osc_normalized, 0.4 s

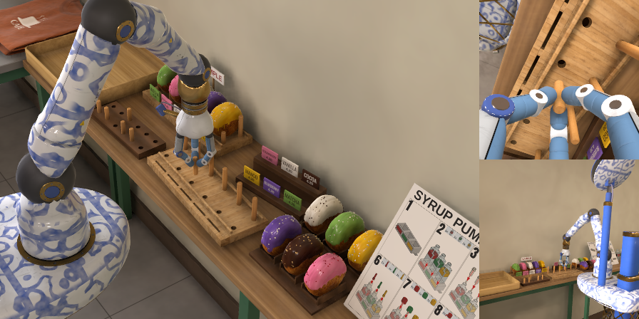R 447 59 103, 1 1 -100, 100 -7 1, 8, tips 0 -11 146, 10 6 146, -11 6 146. Base. Camera -320 -1092 1170, 49 62 -61, 80 -60 3

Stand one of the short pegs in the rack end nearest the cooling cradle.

[-0.049, -0.561, 0.000, 0.000, 0.000, 0.000, 1.00, 0.000, 0.000, 0.000, 0.000, 0.000, 0.000, 0.000, 0.000, 0.000, 0.000, 0.000, 0.000]
